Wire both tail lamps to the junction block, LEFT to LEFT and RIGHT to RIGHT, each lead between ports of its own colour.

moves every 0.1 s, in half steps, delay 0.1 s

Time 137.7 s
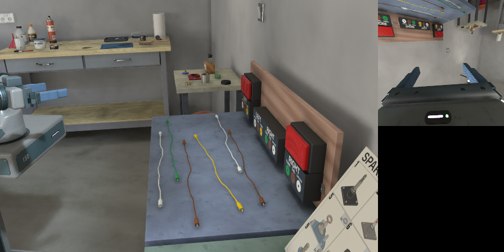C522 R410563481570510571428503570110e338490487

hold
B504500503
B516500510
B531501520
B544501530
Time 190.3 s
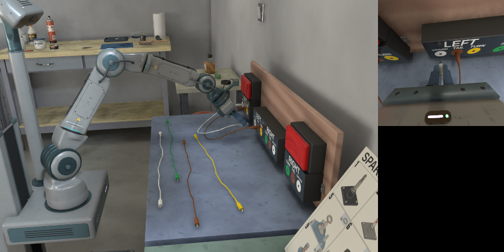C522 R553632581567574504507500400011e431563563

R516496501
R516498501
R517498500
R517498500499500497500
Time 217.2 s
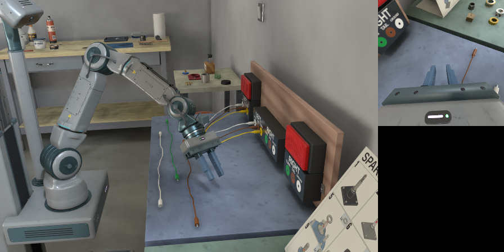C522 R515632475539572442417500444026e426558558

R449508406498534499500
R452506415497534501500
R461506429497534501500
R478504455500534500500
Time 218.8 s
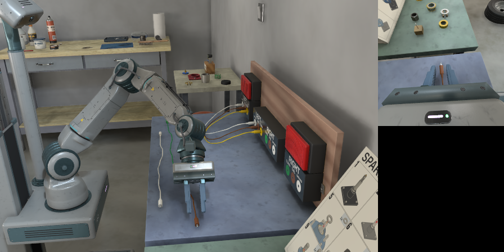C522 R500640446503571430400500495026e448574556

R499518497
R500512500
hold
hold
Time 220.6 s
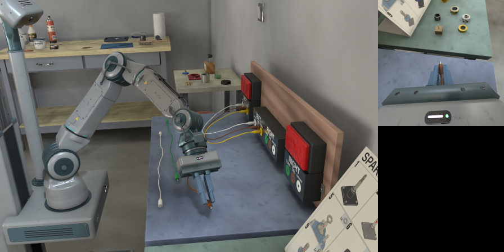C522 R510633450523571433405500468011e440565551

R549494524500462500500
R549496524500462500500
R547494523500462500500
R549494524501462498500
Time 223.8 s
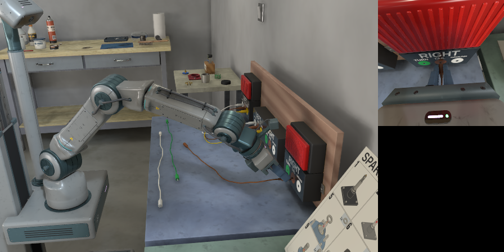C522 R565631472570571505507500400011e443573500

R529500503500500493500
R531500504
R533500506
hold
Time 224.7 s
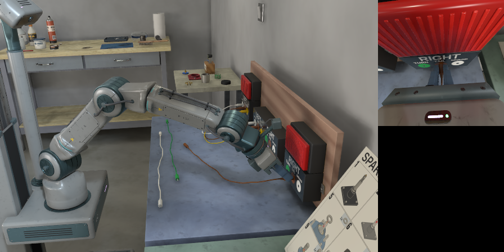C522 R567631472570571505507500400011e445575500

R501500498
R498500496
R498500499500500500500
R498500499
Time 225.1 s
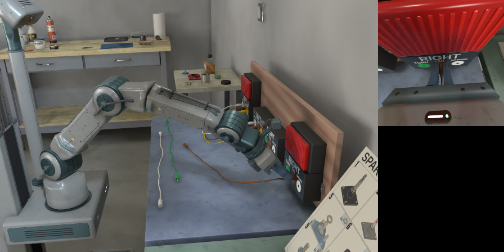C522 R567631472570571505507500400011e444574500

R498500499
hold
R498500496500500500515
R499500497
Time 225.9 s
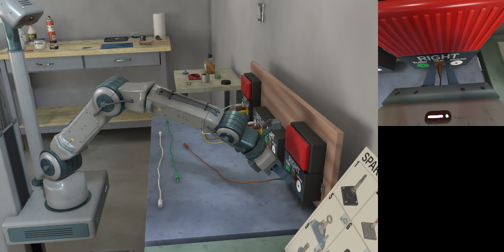C522 R567631472570571505507500400026e444574499

hold
hold
hold
R493490500500498500500
R486480503500494500500
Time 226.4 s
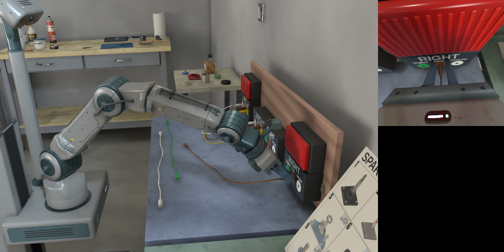C522 R567631472570571505507500400026e444574500

R474474513500486500500
R462476530500476500500
R453484550500470500500
R449496567499466502500
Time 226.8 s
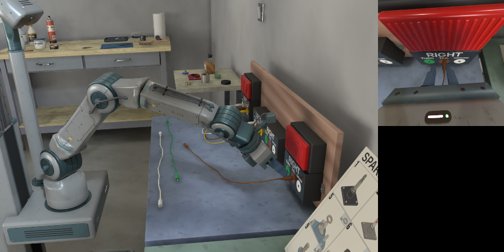C522 R562626475569571512517500401026e439570498

R446506574499462502500
R445508576499460502500
R445508576501462503500
R445508579501462503500
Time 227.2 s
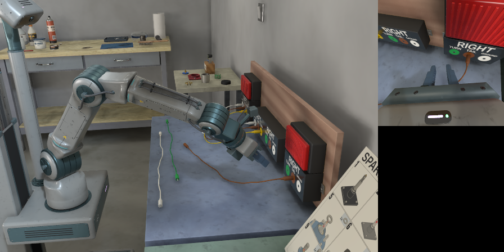C522 R550627490563572529543499410026e431565497

R443508575500462500500
R443508575500462500500
R443508575501460503500
R443508575501460503500
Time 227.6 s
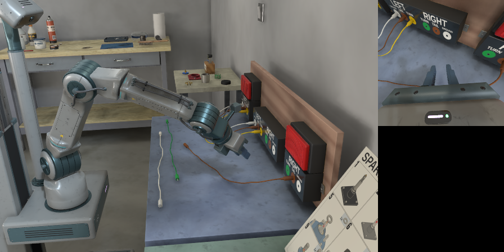C522 R538628507552572546567499425026e425561498

R441508574499462502500
R441508574499462502500
R443508575499462502500
R443508572499462502500
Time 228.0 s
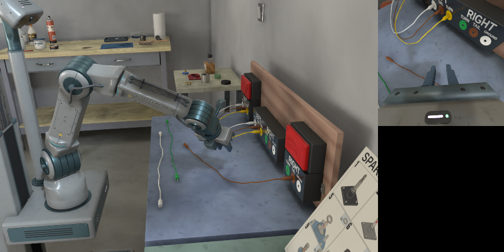C522 R526630524536573558585499448026e422559500

R440508573500462500500
R441508571500462500500
R441508571499462502500
R440508573499460502500
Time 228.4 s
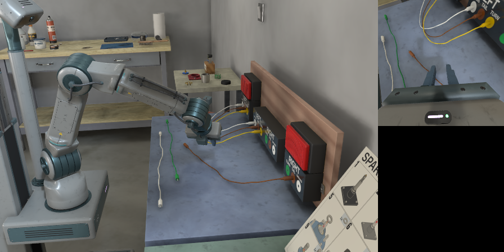C522 R513632540518573565597499474026e420557502

R443508572499460502500
R443508568499462502500
R448508561500462500500
R457506551500462500500
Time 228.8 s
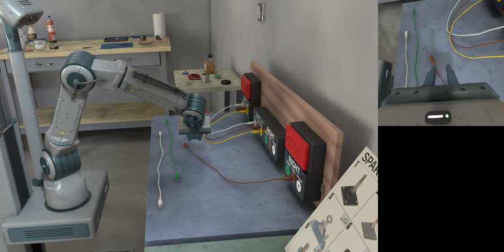C522 R501634555498574567600500503026e421556505

R474504533500464500500
R489500516500468500500
R497500505500474500500
R502500501500484500500
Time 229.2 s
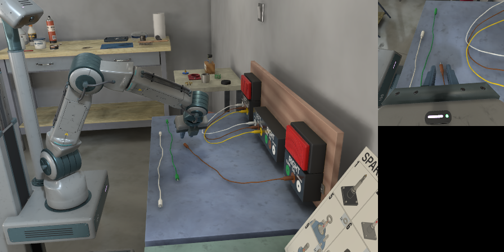C522 R494635563480574564595500530026e426559506

R503500499500492500500
hold
hold
hold
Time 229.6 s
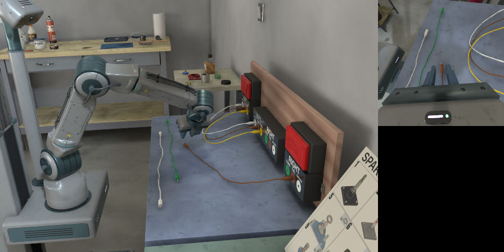C522 R495635563475575562593500537026e429561505

R498510503
R497520508
R496530509
R498536510500498500500
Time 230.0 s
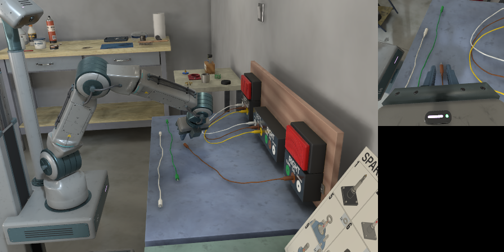C522 R494638564475574562593500537026e430561505

R497536508
R498530506
R499518502
R500510500
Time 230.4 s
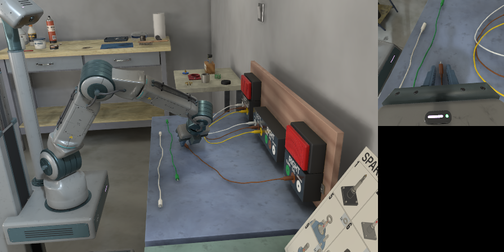C522 R494645566475574562592500538026e433563504

R500504500
hold
R500500500500500500474
R500500500
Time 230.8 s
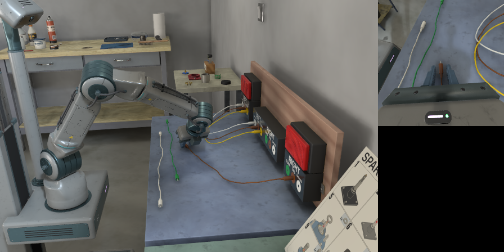C522 R494646566475574562592500538026e433564504

hold
hold
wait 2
R504490498500506500500
R511476495500512500500
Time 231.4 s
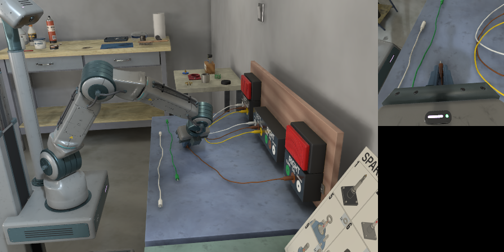C522 R494646566475574562593500538011e433564504

R520458489500522500500
R530450484500530500500
R535456481500534500500
R539468479500536500500
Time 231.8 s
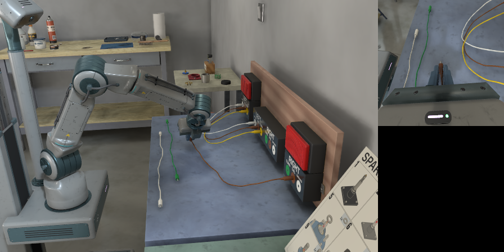C522 R499637563487574565598500520011e428560505

R542480475500538500500
R543490476500538500500
R544496475500538500500
R543496474500538500500
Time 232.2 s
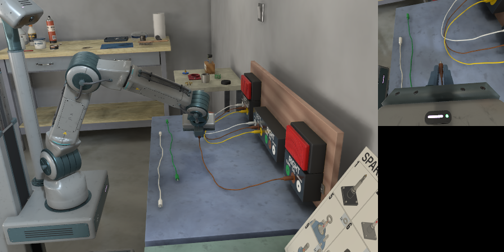C522 R508633558505574567600500492011e424557506

R541494472500538500500
R543494474498538499500
R543496474498538499500
R541496472500538500500
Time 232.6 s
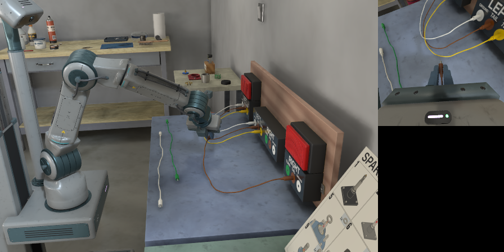C522 R517632552524575562593500464011e422556508

R542494471501538498500
R541494472501536498500
R541496472500536500500
R542496471500538500500
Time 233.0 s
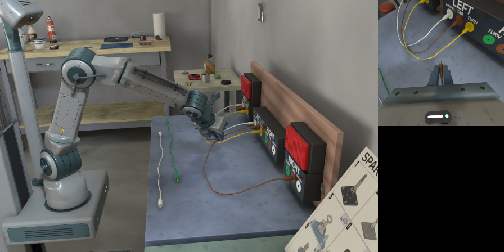C522 R526631546540574554580500440011e420555510

R541494470500538500500
R541494470498538499500
R541494470498538499500
R539494471500538500500
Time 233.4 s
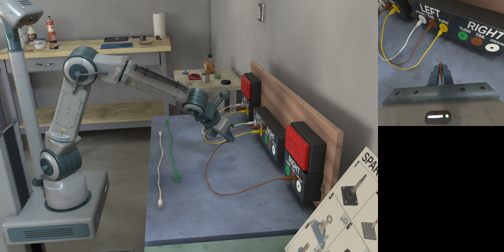C522 R535630539554574540559500420011e421554513

R539494469500538500500
R539496469500538500500
R539500471500538500500
R539506479499536502500
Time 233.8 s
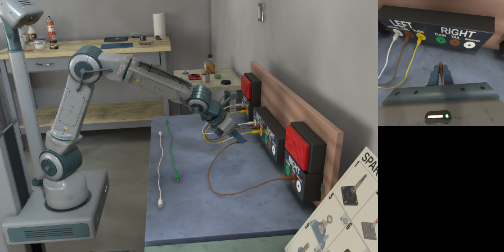C522 R544629532563574523534500406011e423554519

R541512487499534502500
R540516491498532499500
R534512497498524499500
R523506502500514500500
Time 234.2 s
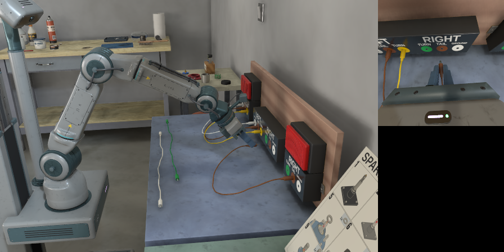C522 R552631530566575507511500401011e430557527

R513502499
R507502500
hold
R500500500
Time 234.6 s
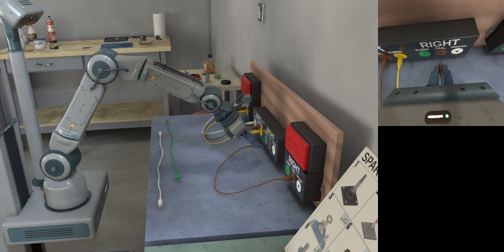C522 R555632530567575505507500400011e433558530

hold
hold
R506498499
R511496498
R514496497
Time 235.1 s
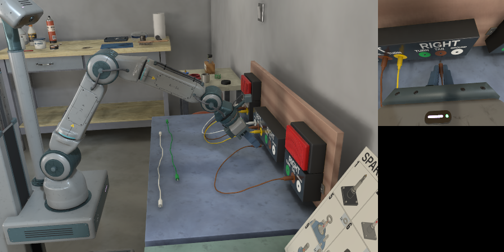C522 R556631530566575505507500400011e433558530

R517494497
R517496500
R517498500
R516500501499500497500
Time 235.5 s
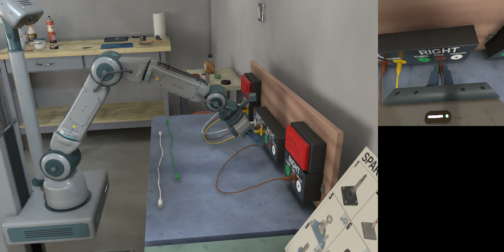C522 R559631530566575505507500400011e436560530

R518500503501500496500
R518500503501500496500
R522500500501500496500
R523500502
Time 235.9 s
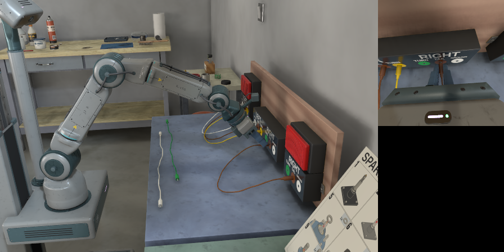C522 R562631530567574505507500400011e438562530

R524500500
R519500501
R519500501500500493500
hold
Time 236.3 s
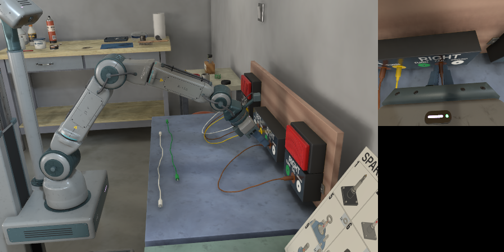C522 R563631530567574505507500400011e440563530

hold
R511500498499500497500
R504500498499500502500
R499500497
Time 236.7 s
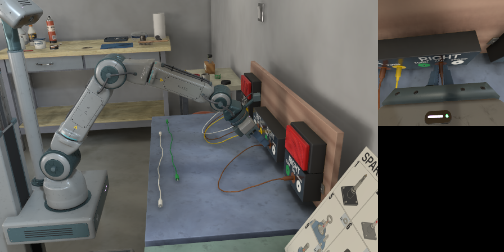C522 R563631530567574505507500400011e439562530

R497502498
hold
hold
R498502499500500500515
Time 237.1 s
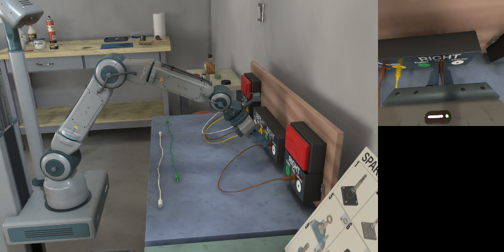C522 R563631530567574505507500400011e439562530

R501502498
hold
hold
hold
hold
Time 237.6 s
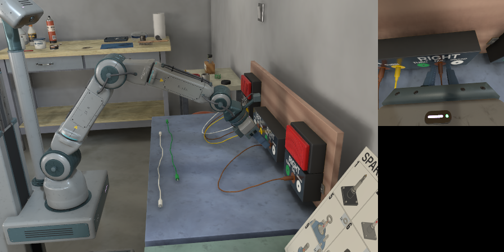C522 R563631529567574505507500400026e439562530

hold
R494490498500502500500
R487480498500506500500
R472474495500514500500
R458476490500520500500
R445486484500528500500
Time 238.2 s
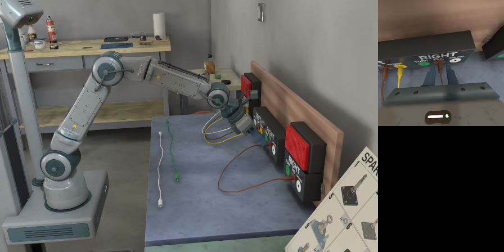C522 R560628529567574501502500400026e436560532

R436498480498534499500
R430506478498536499500
R428508477500536500500
R429510475500538500500
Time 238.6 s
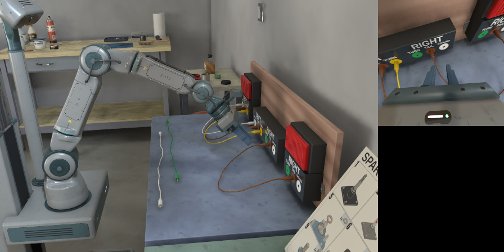C522 R546626525567573485479500402026e424554541

R428510477500538500500
R426510478500538500500
R427510476497538501500
R427510479497538501500
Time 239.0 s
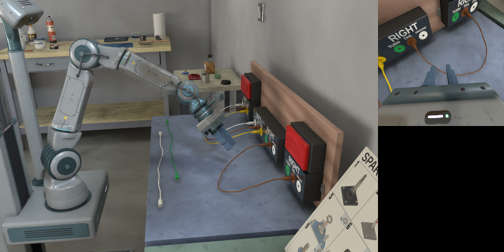C522 R531628520560573468453501412026e414551549

R427510479500538500500e464498531
R426510478500538500500
R424510479497536501500
R424510479497538501500
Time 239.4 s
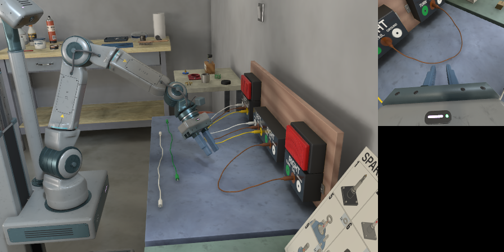C522 R515630515550573452430501428026e407550555

R424510479500538500500
R424510479500538500500
R424510479499538502500
R434508483499536502500
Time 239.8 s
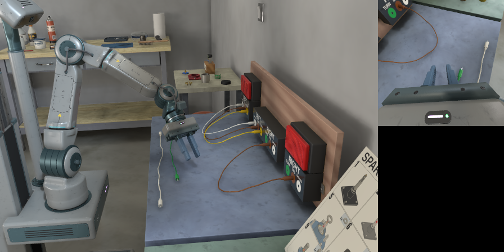C522 R498632511535572440413501450026e400550558

R448506488499536502500
R467504492500536500500
R486502495500534500500
R497502498499524502500
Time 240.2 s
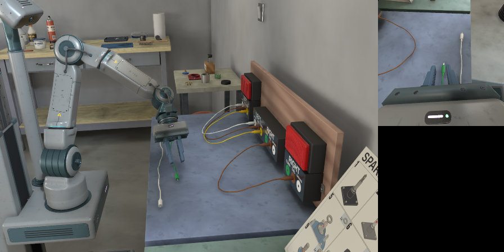C522 R486634508517572433403500475026e400551562

R502502501499516502500
R502500501
hold
hold
